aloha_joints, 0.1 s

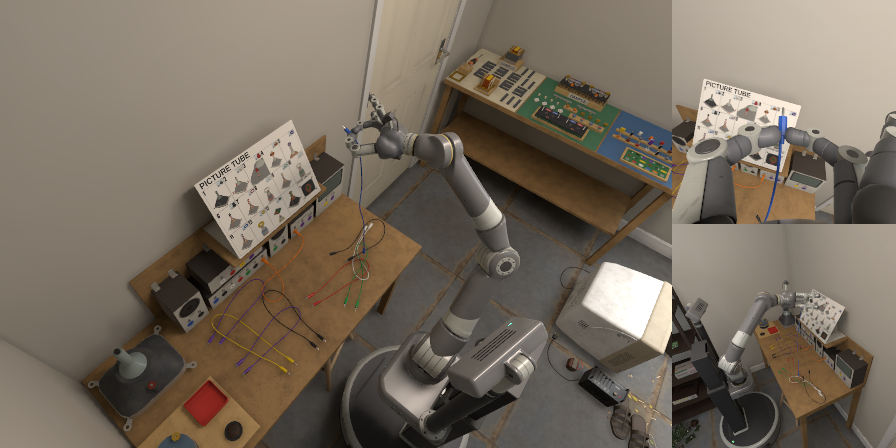R joints 93 41 130 68 -66 68 66, 610 -164 687, 95 15 -27, 19 -97 14, 4, tips 0 -16 158, 30 126 155, 0 11 160, -30 123 158. Torso joints 531. Camera 117 593 1460, 33 -49 -81, -77 -63 7
[1.627, 0.721, 2.271, 1.186, -1.153, 1.191, 1.150, 0.02, 0.000, -0.016, 0.158, 0.030, 0.126, 0.155, 0.000, 0.011, 0.160, -0.030, 0.123, 0.158, 0.531]

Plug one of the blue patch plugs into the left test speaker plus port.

[1.520, 0.713, 2.237, 1.168, -1.128, 1.177, 1.134, 0.00, 0.000, 0.006, 0.142, 0.030, 0.127, 0.156, 0.000, -0.022, 0.132, -0.030, 0.126, 0.156, 0.531]
